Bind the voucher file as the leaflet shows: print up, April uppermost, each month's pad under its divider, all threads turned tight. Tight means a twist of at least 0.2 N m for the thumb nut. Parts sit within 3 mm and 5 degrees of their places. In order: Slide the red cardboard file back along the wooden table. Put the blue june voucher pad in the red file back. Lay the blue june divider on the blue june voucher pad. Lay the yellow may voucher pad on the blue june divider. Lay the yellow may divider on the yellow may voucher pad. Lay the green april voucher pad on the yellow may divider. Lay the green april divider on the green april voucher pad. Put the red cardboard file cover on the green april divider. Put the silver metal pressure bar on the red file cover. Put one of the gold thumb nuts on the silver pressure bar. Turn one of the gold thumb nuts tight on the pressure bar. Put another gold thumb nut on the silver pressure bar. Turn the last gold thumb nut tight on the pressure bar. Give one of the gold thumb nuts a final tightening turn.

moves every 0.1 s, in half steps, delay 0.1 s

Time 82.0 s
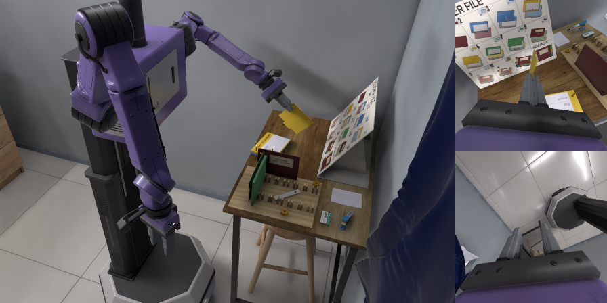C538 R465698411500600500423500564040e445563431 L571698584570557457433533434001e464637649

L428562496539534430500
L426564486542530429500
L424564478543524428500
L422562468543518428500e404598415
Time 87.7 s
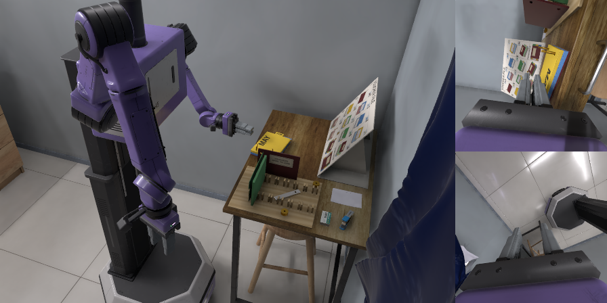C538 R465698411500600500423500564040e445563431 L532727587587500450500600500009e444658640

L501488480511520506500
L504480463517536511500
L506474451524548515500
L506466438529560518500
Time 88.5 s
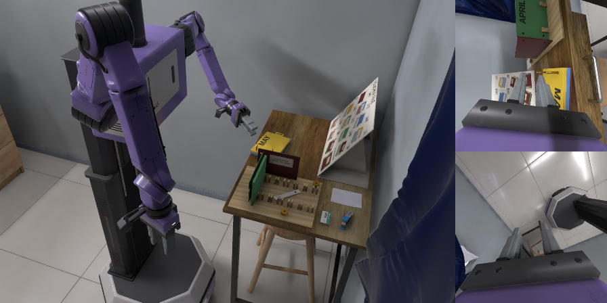C538 R465698411500600500423500564040e445563431 L533719574551527418492596527023e468636649

L499460416525584513500
L500464423519586510500
L502466428517588507500
L503468434515588506500
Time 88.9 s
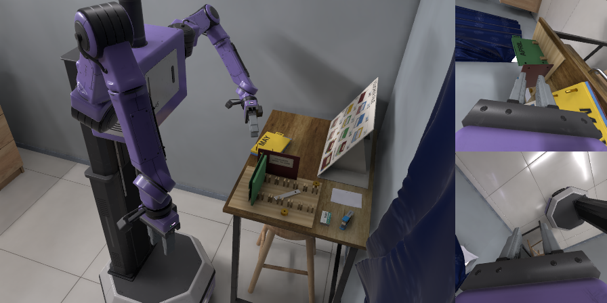C538 R464698411500600500423500564040e445563431 L533712559507540409501591540023e483629647

L504468437514588503500
L503472438513588498500
L505476439512588490500
L507480440508588484500
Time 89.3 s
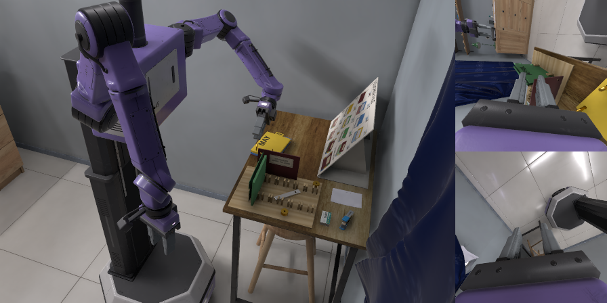C538 R465698411500600500423500564040e445563431 L533707549463546419521589541023e500632639

L509484441505588482500
L510486442504588480500
L513488441505586478500
L517492443509584471500e577492380
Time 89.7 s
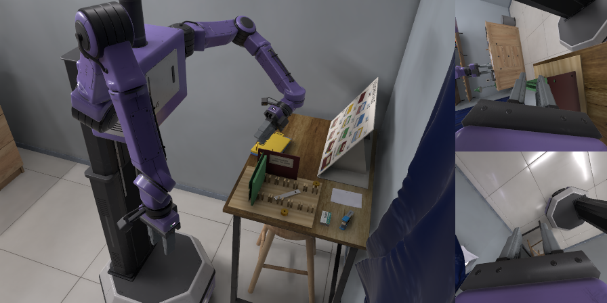C538 R465698411500600500423500564040e445563431 L535705539435553446547584526023e519632623

L517500446510580464500
L521504448511578458500
L522508450513576455500
L525508452511572454500
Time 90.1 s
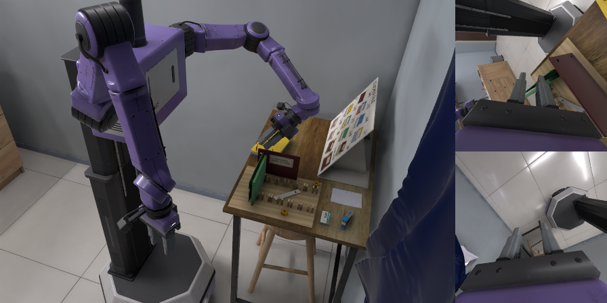C538 R465698411500600500423500564040e446563431 L537705532429566477567574507023e530631604

L526510455512568456500
L522512459510560460500e515488420
L515518467509550466500e510494435
L504524480506534476500
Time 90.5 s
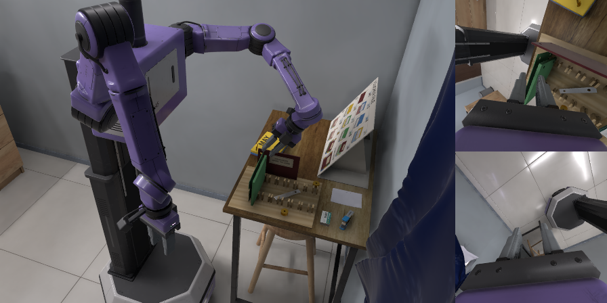C538 R465698411500600500423500564040e446563431 L541706524444583507581556482023e535627588

L495528493
L491524500501508494500
hold
hold
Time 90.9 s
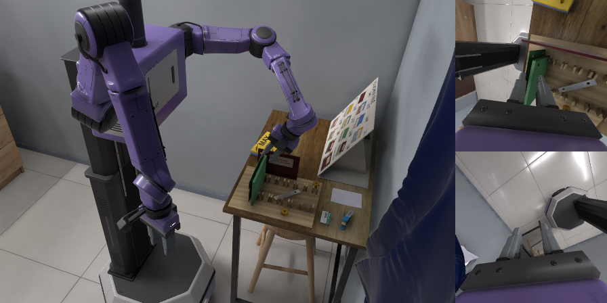C538 R464698411500600500423500564040e445563431 L541711522455588517583548471023e535627583

hold
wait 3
L500502500
L500506500
L500508500
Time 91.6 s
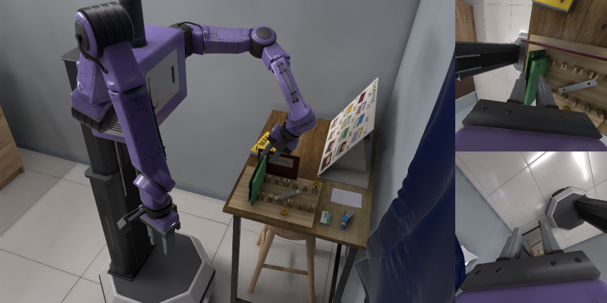C538 R465698411500600500423500564040e445563431 L541711522455588517583548470023e535628583

L500510500
L500512500
L500512500498498499500
L500512500
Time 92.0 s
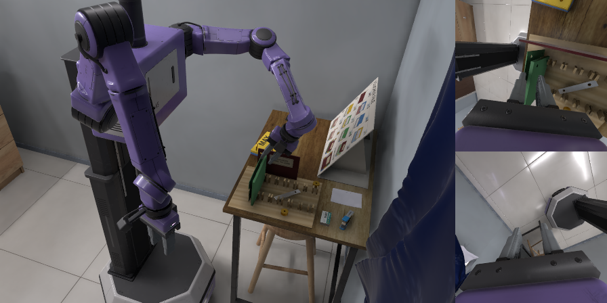C538 R465698411500600500423500564040e445563431 L541713522455588517582548470023e535629583

L502512501
L500512500
L501512498
L501510498
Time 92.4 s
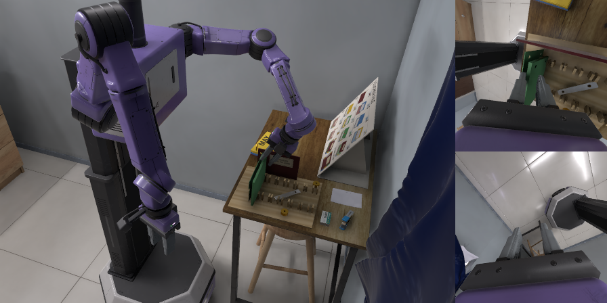C538 R465698411500600500423500564040e445563431 L541715522455588516583548471023e535630583

L500510500
L500508500
L499508502
L500508500
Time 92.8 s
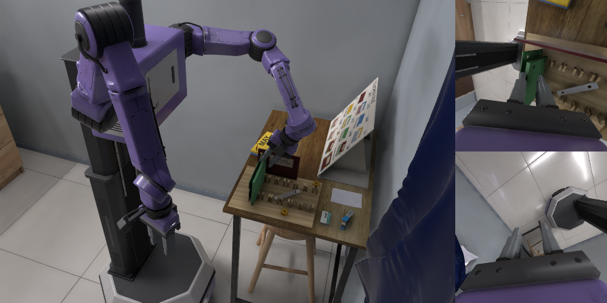C538 R465698411500600500423500564040e445563431 L541716522455588516583548471024e535630582

L500500500
hold
hold
hold
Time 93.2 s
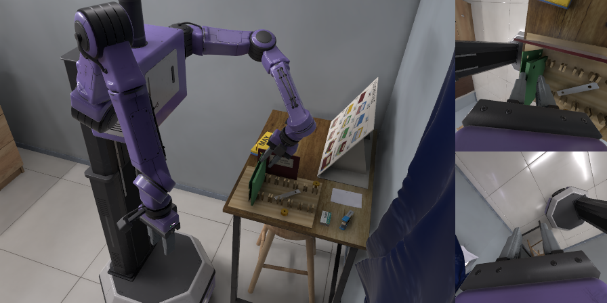C538 R464698411500600500423500564040e445563431 L541716522455588516583548471024e535630582

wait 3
L500502500
hold
L505504498
L512504495
L517504493
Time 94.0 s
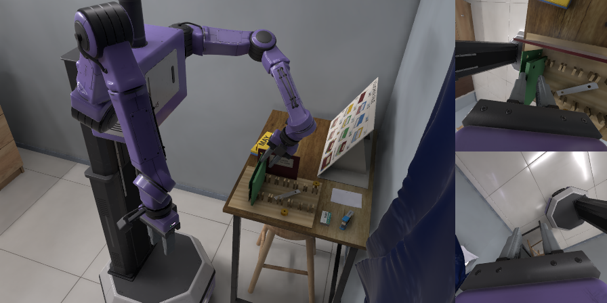C538 R464698411500600500423500564040e445563431 L541716522455588516583548471024e535630582

L519504494
L514504496
L508502498500500500500
L503500499503500506500
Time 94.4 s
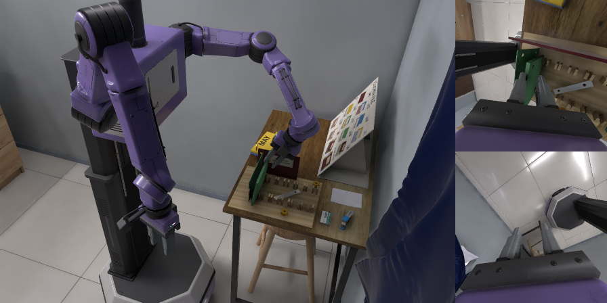C538 R464698411500600500423500564040e445563431 L544716521455588516583548471024e535631580

L502498501504500514500
hold
hold
L500498500501500503500
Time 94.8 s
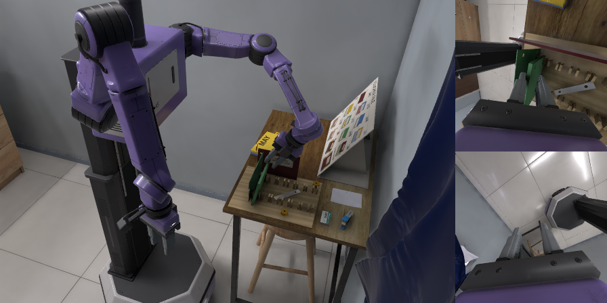C538 R465698411500600500423500564040e445563431 L544716521450585517580553472023e535632577

hold
hold
hold
hold
L498500499496500491500
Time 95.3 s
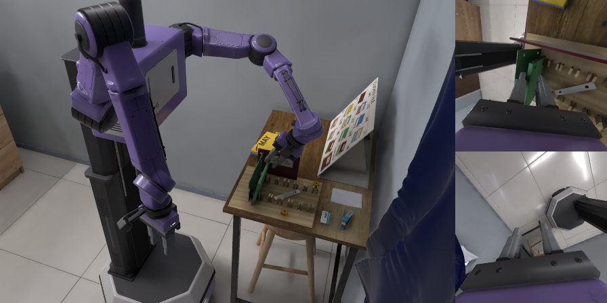C538 R465698411500600500423500564040e445563431 L544716521449584518580554472023e535632577

L496502500494500481500
L495502502491500475500
L492500502490500472500e499482545
L494500503491500470500
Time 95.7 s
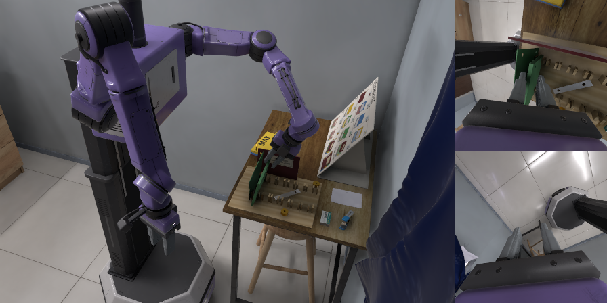C538 R465698411500600500423500564040e445563431 L544716521458589515584545470023e536630580

L495500502489500469500
L495500502489500469500
L493500501488500471500
L493500501490500472500
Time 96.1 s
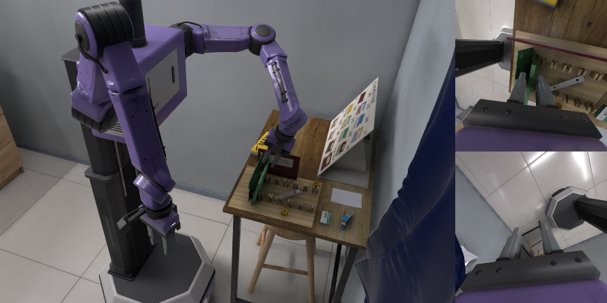C538 R465698411500600500423500564040e445563431 L543717521473596509591528468023e535627587

L493500501490500472500e495492531
L495502502
L497506501497500489500
L499510502
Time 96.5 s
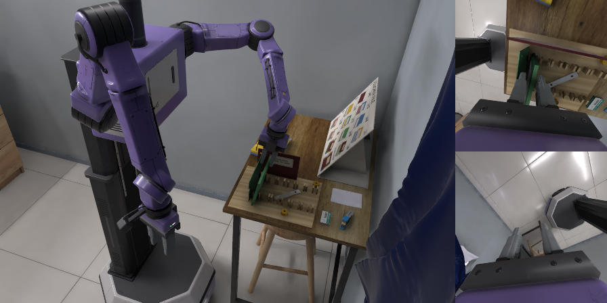C538 R464698411500600500423500564040e445563431 L542717521487599505593514467023e534625592

L499512502
hold
hold
hold
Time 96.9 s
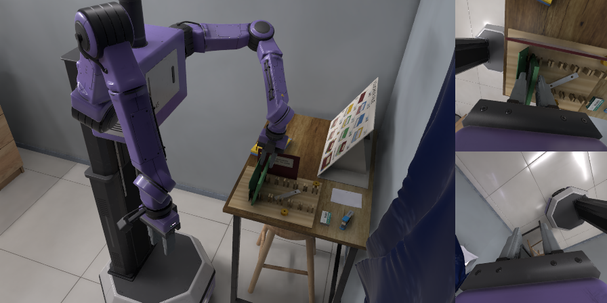C538 R465698411500600500423500564040e445563431 L541718522488599505594513467023e534626593

hold
L500500500500500500476
hold
hold
hold
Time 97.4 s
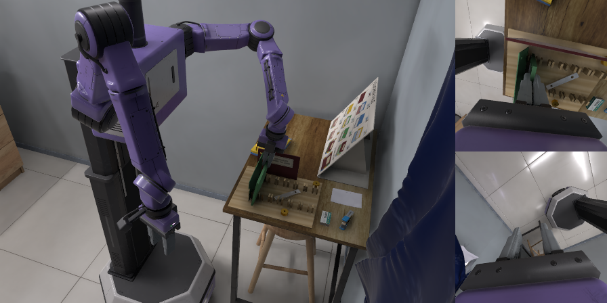C538 R465698411500600500423500564040e445563431 L541718522488599505594513467007e534626593

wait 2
L500480500
L500456500
L500422500e494462520
L498394499e490446527
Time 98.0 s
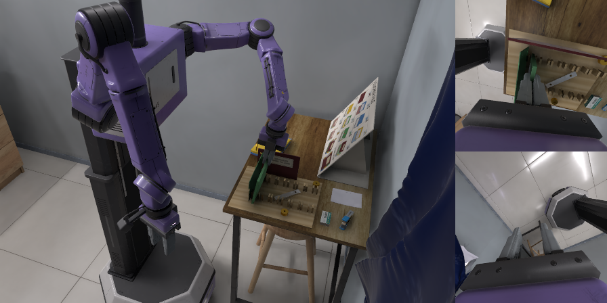C538 R465698411500600500423500564040e445563431 L542715522488599505594513467007e534624593

L498366499e488436523
L497350501497498501500e482430529
L494358506484488509500e473450560
L491378513467476519500
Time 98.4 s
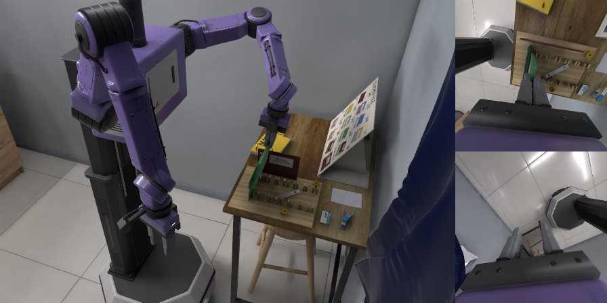C538 R465698411500600500423500564040e445563431 L542697522488599504594513467007e532615597

L487416520451464528500
L485446524441458534500
L486464527435452538500
L488472527432450539500
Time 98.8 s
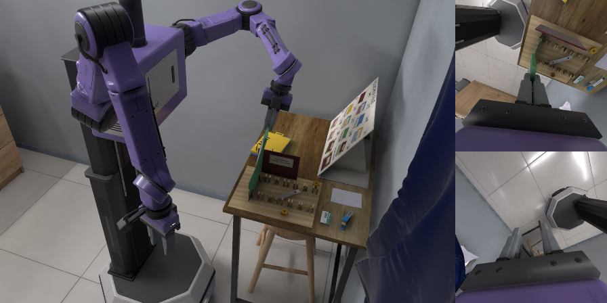C538 R465698411500600500423500564040e445563431 L539680525476594475596520482007e525614613

L490472527432450539500
L491474529432450539500
L492480532436448541500
L494488537438446544500
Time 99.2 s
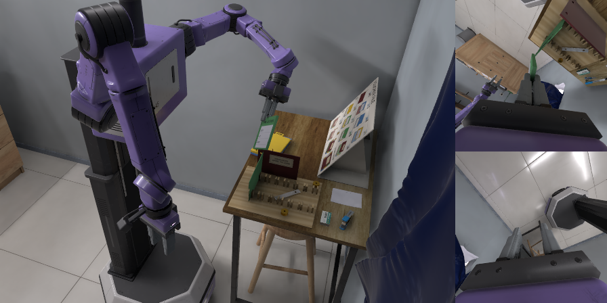C538 R465698411500600500423500564040e445563431 L538677528470574440594535496007e511622632

L496498541441446548500
L498504546444444550500
L500508547446444551500
L500512552448444552500
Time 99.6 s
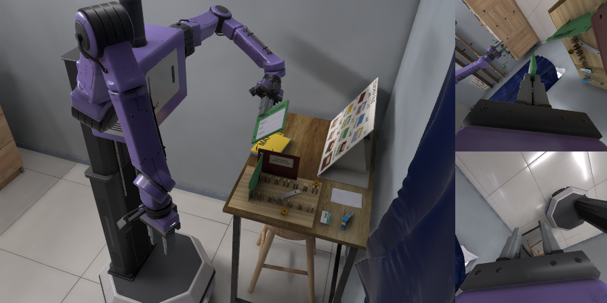C538 R465698411500600500423500564040e445563431 L537676535480537409579561508007e495628642

L500522555449444550500
L502534560452440552500
L505552564457436552500
L505564568461434552500
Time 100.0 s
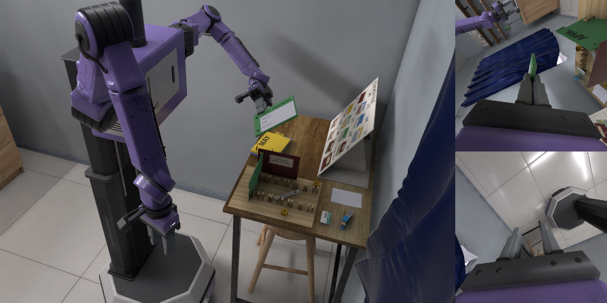C538 R465698411500600500423500564040e445563431 L536679544504507400555583509007e484629647

L505576573464434551500
L504586577465432549500
L505604580470428543500
L505622584478424538500e602518461
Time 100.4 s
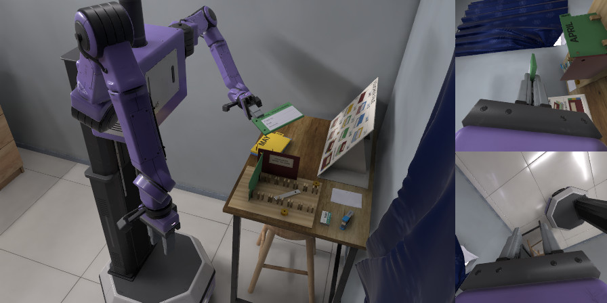C538 R464698411500600500423500564040e445563431 L537691555540493409526597504007e480631648

L506636587485424533500e630538442
L504644586492426528500
L500634572495434522500
L496616554496446516500
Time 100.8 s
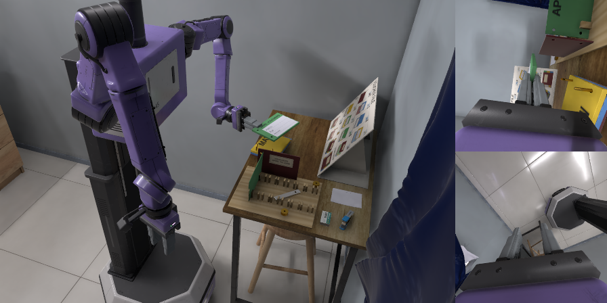C538 R465698411500600500423500564040e445563431 L538709568571495430508600501007e497635641

L494590533496464512500
L494566515
L498538504
L500520500
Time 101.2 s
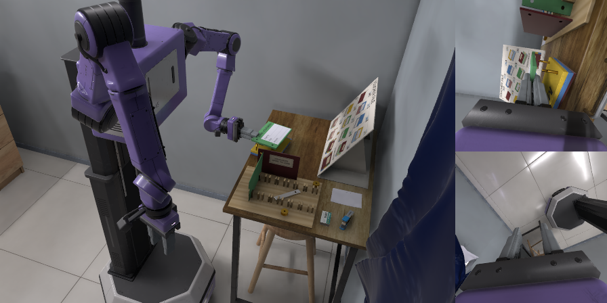C538 R464697411500600500423500564040e445563431 L537727576586501449500600501007e505648632

hold
hold
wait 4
L501500498
L501504498499500497500
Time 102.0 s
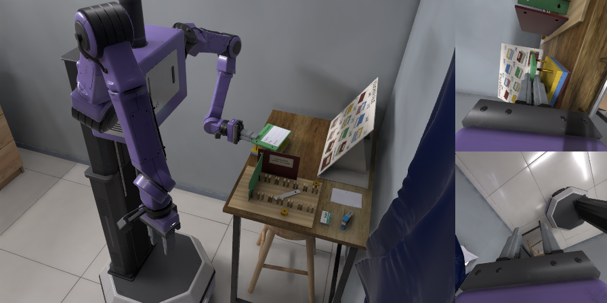C538 R465698411500600500423500564040e445563431 L537729576586501450499600500007e505650631

L500508500
L500510500
L500512500
hold
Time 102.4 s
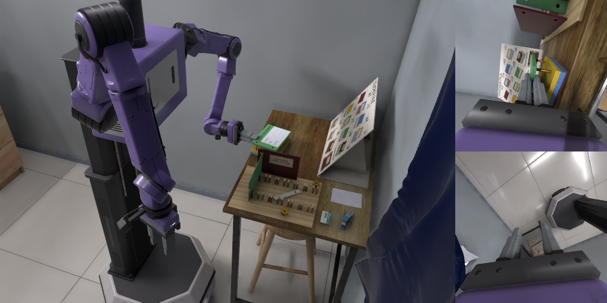C538 R465698411500600500423500564040e445563431 L538730575586500450500600500007e506652630

L498506499
hold
hold
hold
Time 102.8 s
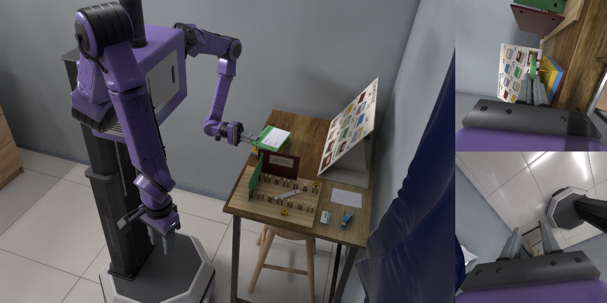C538 R465698411500600500423500564040e445563431 L538731575586500450500600500007e506653629

hold
L500500500502500501529
hold
hold
hold
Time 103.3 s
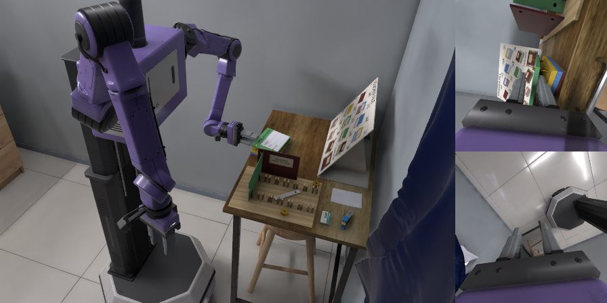C538 R465698411500600500423500564040e445563431 L537731575587500450500600500036e506653629

L500498500501500503500
L503500499504500509500
L504500497510500519500
L506500497518500530500
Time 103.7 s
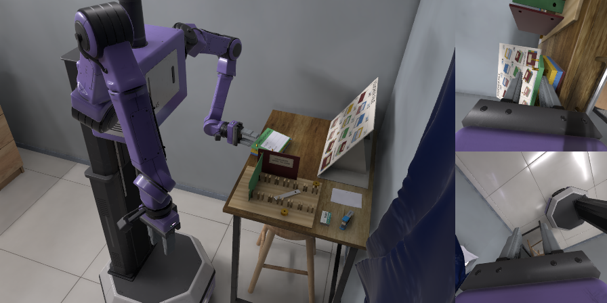C538 R465698411500600500423500564040e445563431 L538731575587502450498600501036e506652630

L505500498525500543500
L505502498530500550500
L504504497534500556500
L501506498534500559500
